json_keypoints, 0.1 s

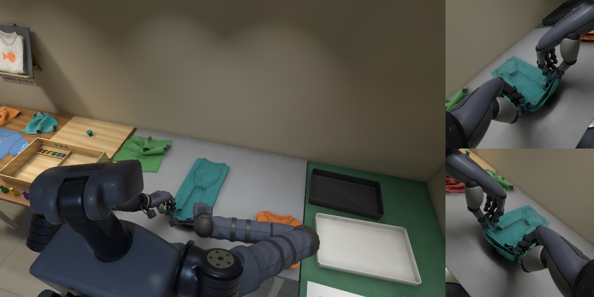R 350 -37 67, 2 20 -98, 95 30 8, 0, tips 16 44 122, 21 58 125, 4 58 124, -13 55 121, -28 57 109. L 358 80 67, 0 -20 -98, -93 36 -8, 1, tips 16 -41 123, 21 -57 126, 4 -57 125, -13 -53 121, -27 -55 109. Base. Camera -108 -300 1020, 66 20 -72, 28 -96 -2
{"right": {"points": [348.1, -61.7, 184.4, 340.7, -40.3, 66.2, 359.8, -34.4, 67.8], "thumb": [16.3, 43.8, 121.6], "index": [20.7, 58.2, 125.4], "middle": [4.1, 58.0, 124.0], "ring": [-12.6, 54.9, 121.3], "little": [-28.0, 56.7, 109.5]}, "left": {"points": [357.9, 104.5, 184.7, 348.6, 83.7, 66.5, 367.9, 76.2, 68.1], "thumb": [15.8, -41.4, 123.0], "index": [20.8, -57.5, 125.5], "middle": [3.8, -56.8, 124.7], "ring": [-13.0, -53.2, 121.5], "little": [-27.4, -54.7, 109.1]}, "base": [0.0, 0.0, 0.000]}

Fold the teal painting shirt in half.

{"right": {"points": [371.2, -62.5, 206.4, 360.6, -41.5, 88.3, 379.6, -35.5, 89.4], "thumb": [17.3, 56.9, 116.5], "index": [20.6, 46.4, 121.3], "middle": [4.1, 55.0, 123.0], "ring": [-12.6, 53.7, 121.3], "little": [-27.9, 55.5, 109.5]}, "left": {"points": [381.0, 103.7, 206.5, 368.8, 82.4, 88.6, 387.4, 75.2, 89.7], "thumb": [15.8, -46.4, 121.0], "index": [20.2, -51.7, 123.3], "middle": [4.6, -55.1, 124.6], "ring": [-13.0, -52.0, 121.5]}}
